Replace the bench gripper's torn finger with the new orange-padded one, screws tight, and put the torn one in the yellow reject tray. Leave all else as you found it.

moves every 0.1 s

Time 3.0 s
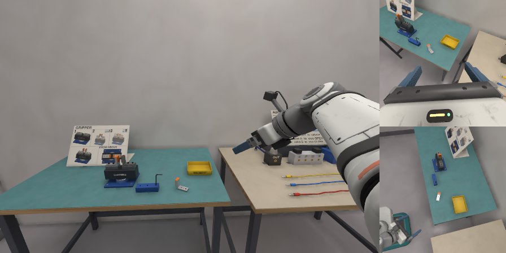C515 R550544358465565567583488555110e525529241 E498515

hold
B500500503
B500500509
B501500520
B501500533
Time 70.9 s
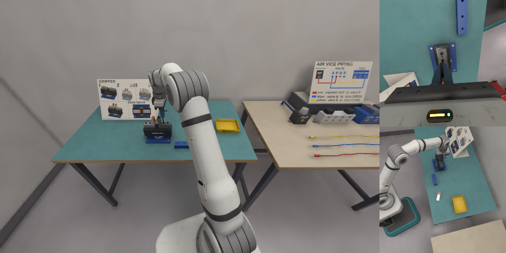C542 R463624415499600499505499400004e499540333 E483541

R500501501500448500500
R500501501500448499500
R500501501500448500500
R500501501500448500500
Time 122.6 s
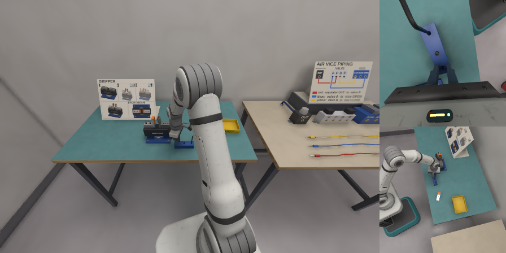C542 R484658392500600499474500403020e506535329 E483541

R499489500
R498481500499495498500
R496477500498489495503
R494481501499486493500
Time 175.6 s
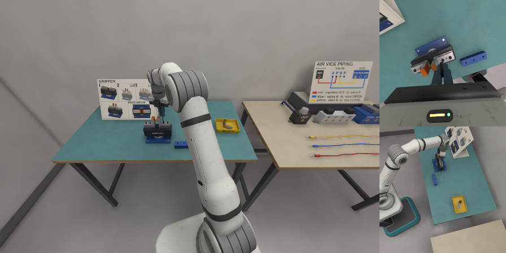C542 R462623415500600499596500471004e499541333 E483541

hold
R500502500
hold
hold
R500501500500523500500
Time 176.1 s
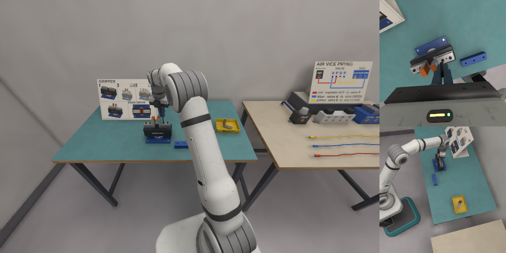C542 R462624415500600499595500468004e499541333 E483541

R500501500500545500500
R500501500500554500500
R500501500500555500500
R501501500500555500500
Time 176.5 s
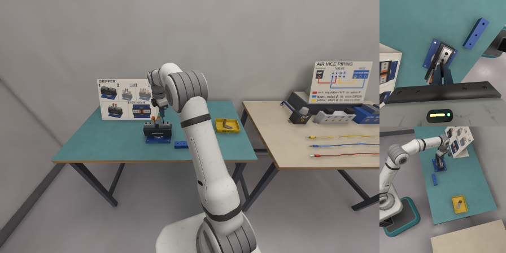C542 R462624415500600499543499410004e499541333 E483541

R501501500500555500500
R500501499500555500500
R500501499500555500500
R500501499500555500500
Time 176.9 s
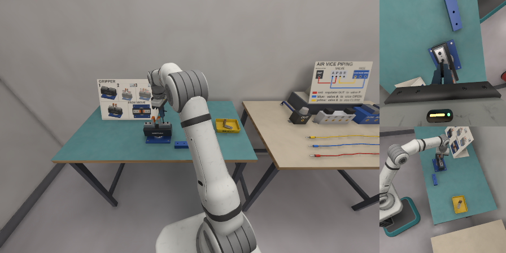C542 R462624415500600499463499407004e499541333 E483541

R500501500500555500500
R500501500499555500500
R500501500499555500500
R500501499500555500500
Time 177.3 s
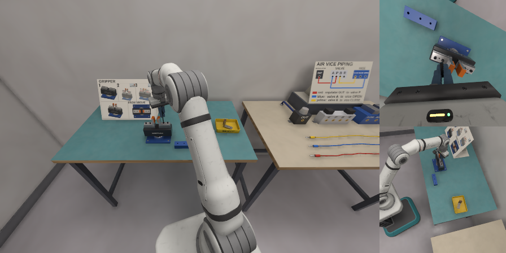C542 R462624415500600499407500463004e499541333 E483541

R500501499500555500500
R500501499500555500500
R500501500500555500500
R500501500500555500500
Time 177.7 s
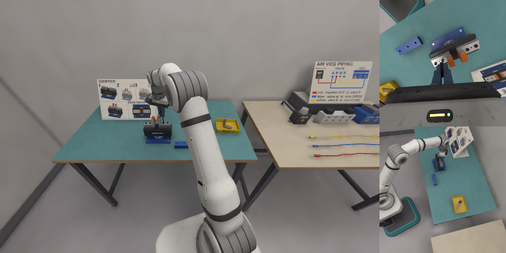C542 R462624415500600499410501543004e499541333 E483541

R500501500500555500500
R500501500500555500500
R500501500500555500500
R500501500500555501500
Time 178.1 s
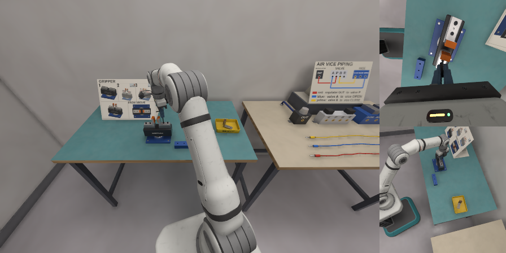C542 R462624415500600499470501596004e499541333 E483541

R500501500500555501500
R500501500500555500500
R500501500500555500500
R500501500500555500500
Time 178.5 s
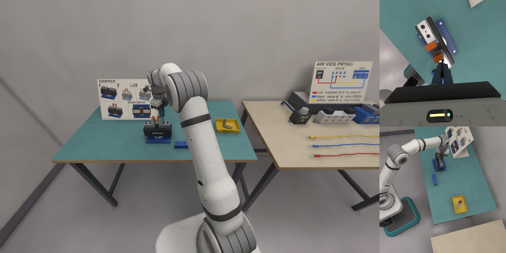C542 R462624415500600499550501587004e499541333 E483541

R500500500500550500500
R500497500
R500494500500498500500
R500493499500472500500
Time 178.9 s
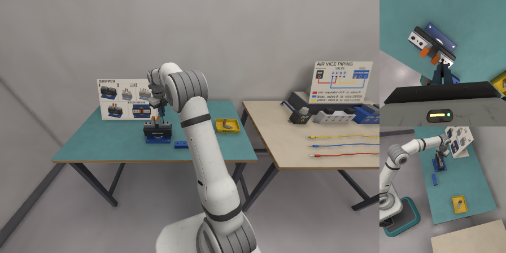C542 R462623415500600499569501573004e499541333 E483541

R500497499500455500500
R500499500500448500500
R500500500500446500500
R500500500500446500500
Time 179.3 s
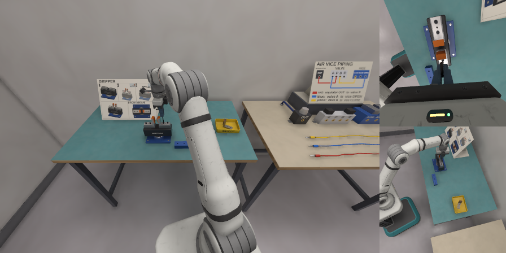C542 R462622415500600499498501600004e499540333 E483541

R500500499500447500500
R500500499500447500500
R501499499500446500500
R501499500499446500500
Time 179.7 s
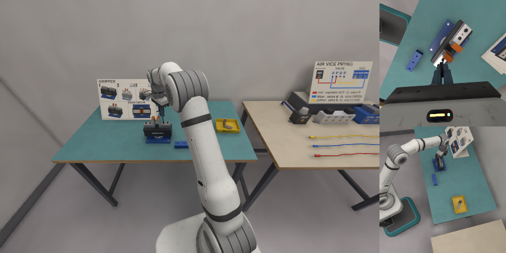C542 R462622415500600499427500568004e499540333 E483541

R500500500499447500500
R500501500500447500500
R500500500500446500500
R501499500500446500500
